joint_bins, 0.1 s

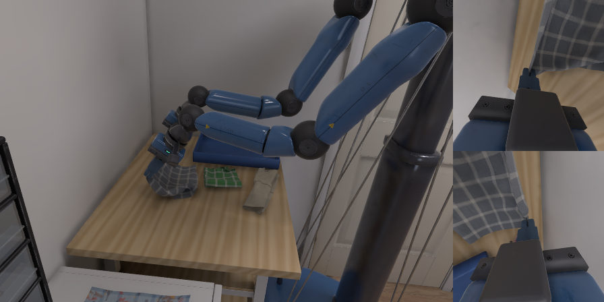R joints -6 19 80 -3 -64 -84, 679 -164 110, 57 2 -82, 82 -1 57, 3. L joints -19 24 72 -10 -63 -69, 680 41 111, 57 -3 -82, -82 -1 -57, 2. Torso joints 798. Base. Camera 480 828 583, -3 -90 -44, -100 0 6

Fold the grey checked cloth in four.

129 133 114 128 139 128 10 129 134 113 127 139 129 9 128 128 128 128
